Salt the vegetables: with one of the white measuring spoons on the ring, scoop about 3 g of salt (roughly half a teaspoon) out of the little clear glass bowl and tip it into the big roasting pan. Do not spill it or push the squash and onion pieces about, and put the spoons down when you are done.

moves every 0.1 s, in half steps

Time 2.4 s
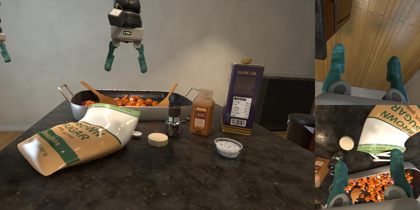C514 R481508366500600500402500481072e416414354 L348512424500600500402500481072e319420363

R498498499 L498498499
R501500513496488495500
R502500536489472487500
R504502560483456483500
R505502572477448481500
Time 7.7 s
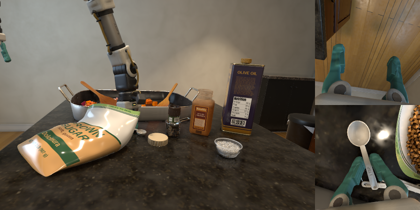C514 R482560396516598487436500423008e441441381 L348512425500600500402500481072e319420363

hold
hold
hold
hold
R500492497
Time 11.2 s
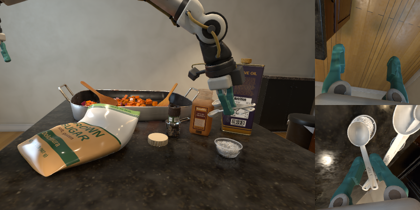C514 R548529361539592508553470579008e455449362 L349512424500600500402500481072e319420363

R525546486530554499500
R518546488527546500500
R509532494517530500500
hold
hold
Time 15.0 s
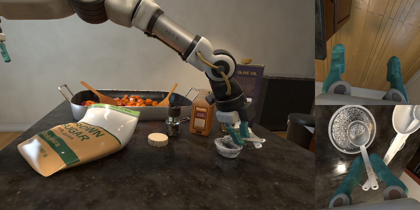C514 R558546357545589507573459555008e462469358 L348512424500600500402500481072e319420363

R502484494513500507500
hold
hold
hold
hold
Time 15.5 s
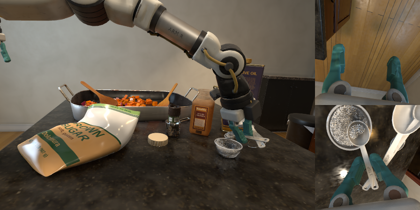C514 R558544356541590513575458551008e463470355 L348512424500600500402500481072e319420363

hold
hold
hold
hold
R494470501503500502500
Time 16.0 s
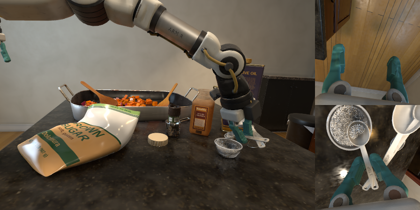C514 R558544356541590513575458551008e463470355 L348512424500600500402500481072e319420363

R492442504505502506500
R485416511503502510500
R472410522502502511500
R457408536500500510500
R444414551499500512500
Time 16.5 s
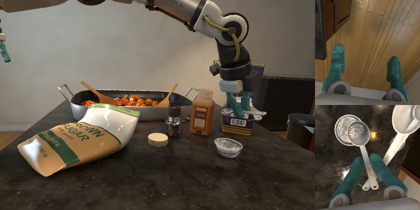C514 R554527361536592515578461550008e460457358 L348512424500600500402500481072e319420363

R432426564497500510500
R423440573496500509500
R416458580497500508500
R412470585497500508500
R410484588498498506500
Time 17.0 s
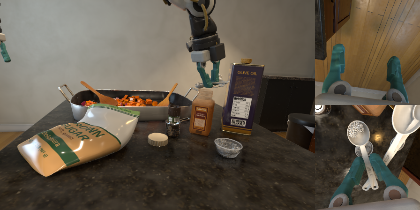C514 R537514378530594513580467550008e446439369 L348512424500600500402500481072e319420363

R409492590
R410498588500496500500
R409498590502496497500
R410500588505494494500
R410500588505494489500
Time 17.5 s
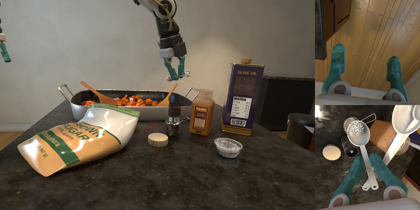C514 R516514401531594515578466553008e431429377 L348512425500600500402500481072e319420363

R413500583507494487500
R416500583509494484500
R422500577512492479500
R428500574515490476500
R438498562515488472500
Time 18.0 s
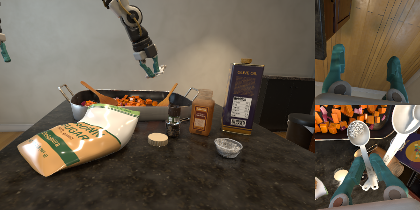C514 R499514419542588523570453554008e417423379 L348512425500600500402500481072e319420363

R449496550518488468500
R464496536520490465500
R474496526518490464500
R482494519518488464500e514498488
R485492514518488464500
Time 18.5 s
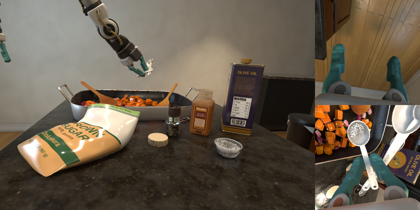C514 R489514430561569539549429551008e415420376 L348512425500600500402500481072e319420363

R489492512521488464500
R491494509521488464500
R494494505521486464500
R495494504521488464500
R496494502521488464500
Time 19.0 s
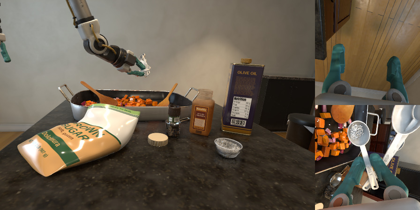C514 R487513433573538556516410540008e420424379 L348512425500600500402500481072e319420363

R496494502520488462500
R496494499520488462500
R497494500521488461500
R498494499521488461500
R498494499521488461500
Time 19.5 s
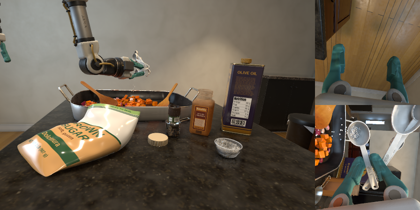C514 R486512434574509567487404527008e426434388 L348512425500600500402500481072e319420363

R500494497521488464500
R500496497520488465500
R500496497513492475500
R500498497507496487500
hold
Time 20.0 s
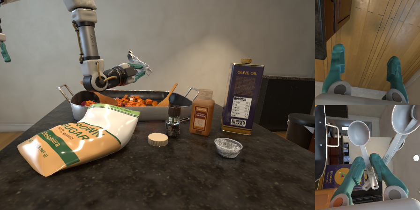C514 R486511434567481572461408511008e432444394 L348512425500600500402500481072e319420363

hold
hold
hold
hold
R501496496
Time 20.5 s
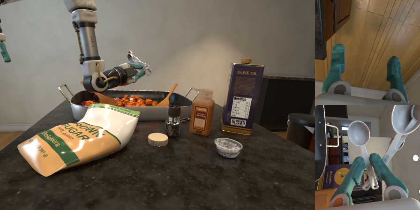C514 R486511434566480572461409511008e432445394 L348512425500600500402500481072e319420363

R501496496
hold
hold
hold
hold
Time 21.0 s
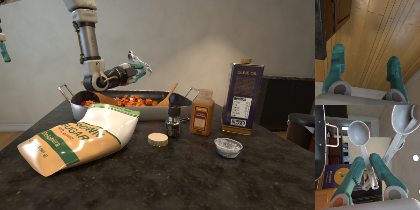C514 R486511434566480572461409511008e432444394 L348512425500600500402500481072e319420363

hold
hold
hold
hold
hold
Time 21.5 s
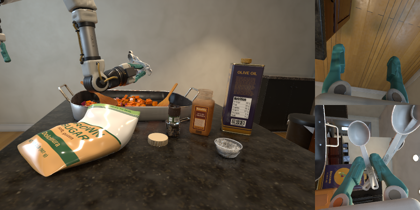C514 R486511434566480572461409511008e432444394 L348512425500600500402500481072e319420363

hold
hold
R503498485495510511500
R508498471488520521500
R514498461485526528500
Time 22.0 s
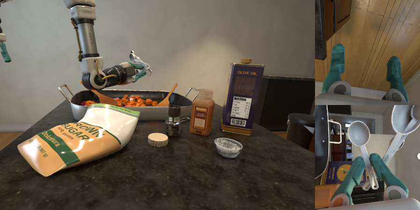C514 R487511432570485570465407514008e431441392 L348512425500600500402500481072e319420363

R513500458486526529500
R514500456488526531500
R514500456488528531500
R515500454491528530500
R515500452491528530500
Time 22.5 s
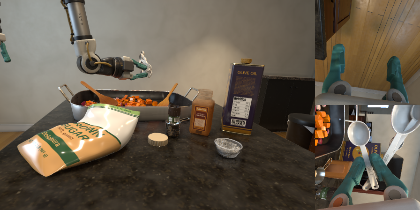C514 R490512423584510553493405529008e426430384 L348512425500600500402500481072e319420363

R515500449493530530500
R515500449493530530500
R516500447496530529500
R516500447496530529500
R517500446497530528500
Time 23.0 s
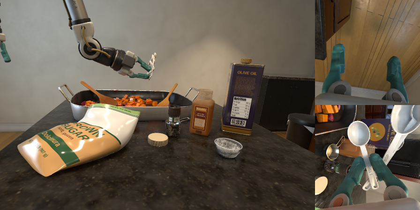C514 R495513410589536529527409531008e421422376 L348512425500600500402500481072e319420363

R516500443497532528500
R516502443500532527500
R516504443502532528500
R516508443503532527500
R516510443505532528500
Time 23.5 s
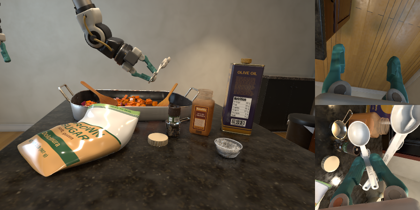C514 R498514398583554509552417521008e418419371 L348512425500600500402500481072e319420363

R516512443505530528500
R516514443506530526500
R516516443509530526500
R516518443509532526500
R516520443510532524500
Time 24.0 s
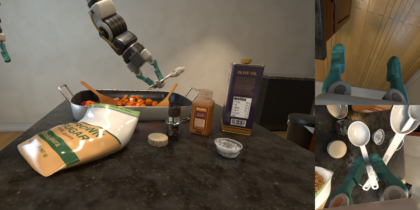C514 R503518385569572493572430501008e420420371 L348512425500600500402500481072e319420363

R516522443511532525500
R518526441513532524500
R518528441515530523500
R516530443515530523500
R515530444518530523500
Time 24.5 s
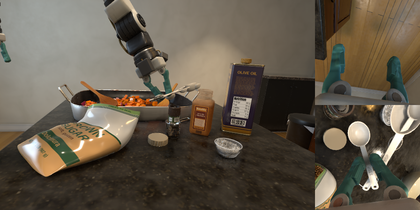C514 R508525370549586484581449472008e431423364 L348512425500600500402500481072e319420363

R516532447518530523500
R516534450519528521500
R515538452522528521500e553534430
R515542454522526521500e551540419
R512550459526524521500
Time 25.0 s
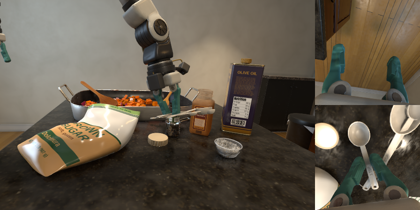C514 R512534359529595490579470446008e443430349 L348512425500600500402500481072e319420363

R512556467528520520500
R507566476529514518500
R504572484526510516500
R500570490522506511500
R499564494515504506500
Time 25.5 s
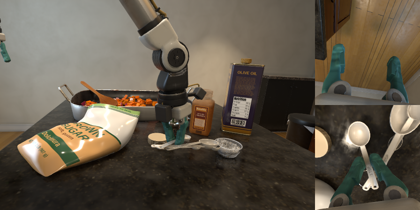C514 R514550353514599508574495433008e452444334 L348512424500600500402500481072e319420363

R497552498510502503500e518546468
R496540499507500500500
R497522500
hold
R498500499
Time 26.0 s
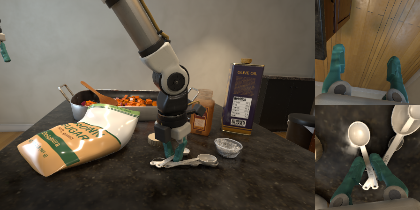C514 R514559353513598514574500432008e455451329 L348512424500600500402500481072e319420363

hold
hold
hold
hold
R497498500
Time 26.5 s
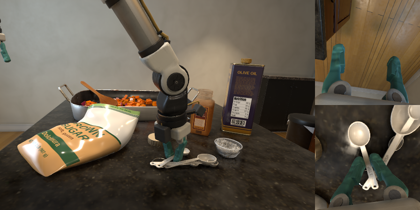C514 R514559353513598514574499433008e455451329 L348512424500600500402500481072e319420363

hold
hold
R497500500
hold
hold
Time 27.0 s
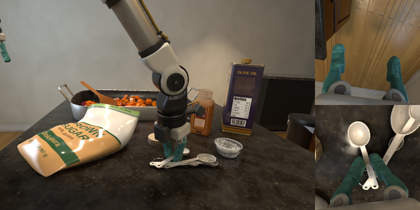C514 R514559353513598514574499433008e455451329 L348512424500600500402500481072e319420363

hold
R497498500502500501514
hold
hold
hold
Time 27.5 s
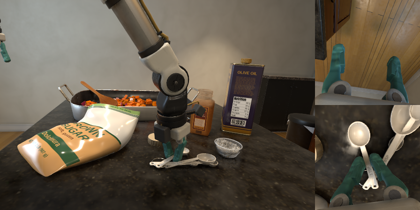C514 R514559353513598514574500433008e455451329 L348512424500600500402500481072e319420363

hold
hold
hold
hold
R498494499
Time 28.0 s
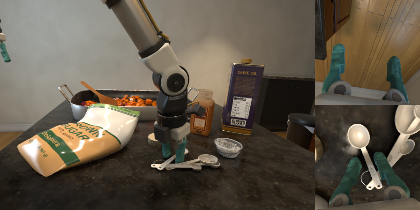C514 R514559353513598514574500433022e455451329 L348512424500600500402500481072e319420363

R498472499
R497446498500500500506
R497424498
R494412498500500500529
R488400499
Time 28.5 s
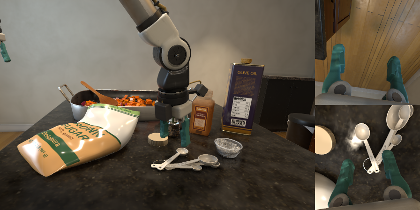C514 R514544353513598514574500432051e450443328 L348512424500600500402500481072e319420363

R483396500500500500524
R477396498
R474406499e452444512
R481438499e468464514
R490472500
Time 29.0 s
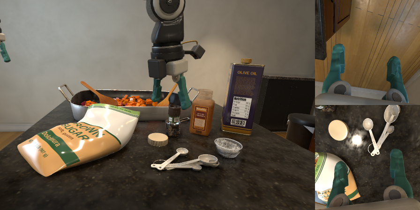C514 R509524353514598514574499432072e439429329 L348512424500600500402500481072e319420363

hold
hold
hold
hold
hold
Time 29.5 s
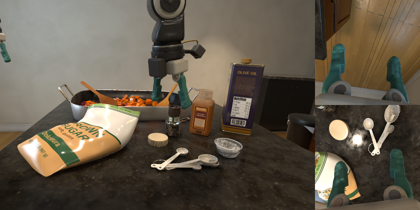C514 R509524353513598514574500432072e439429329 L348512424500600500402500481072e319420363

hold
hold
hold
hold
hold
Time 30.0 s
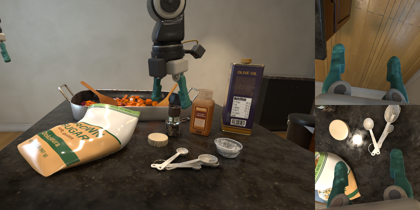C514 R509524353513598514574500432072e439429329 L348512424500600500402500481072e319420363

hold
hold
hold
hold
hold
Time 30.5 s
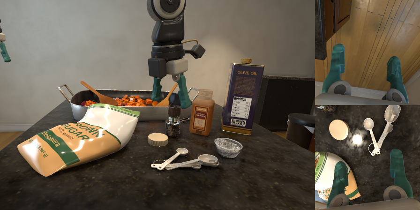C514 R509524353513598514574500432072e439429329 L348512424500600500402500481072e319420363

hold
hold
hold
hold
hold
hold
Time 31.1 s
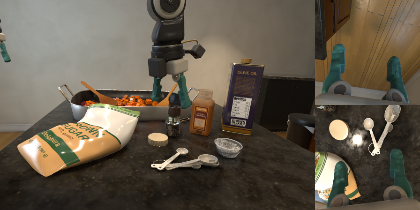C514 R509524353513598514574500432072e439429329 L348512424500600500402500481072e319420363

hold
hold
hold
hold
hold
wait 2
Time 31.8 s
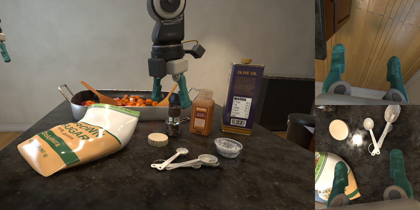C514 R509524353513598514574500432072e439429329 L348512424500600500402500481072e319420363

hold
hold
hold
hold
hold
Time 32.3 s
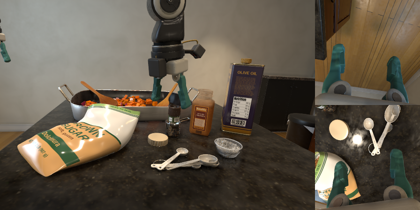C514 R509524353513598514574500432072e439429329 L348512424500600500402500481072e319420363

hold
hold
hold
hold
hold
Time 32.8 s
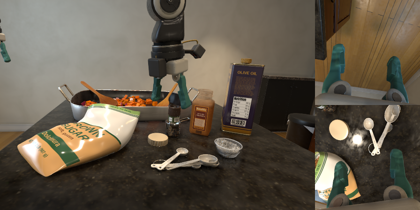C514 R509524353513598514574500432072e439429329 L348512424500600500402500481072e319420363

hold
hold
hold
hold
hold
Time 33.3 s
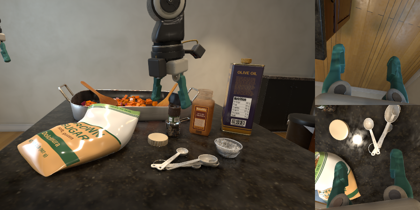C514 R509524353513598514574500432072e439429329 L348512424500600500402500481072e319420363

done
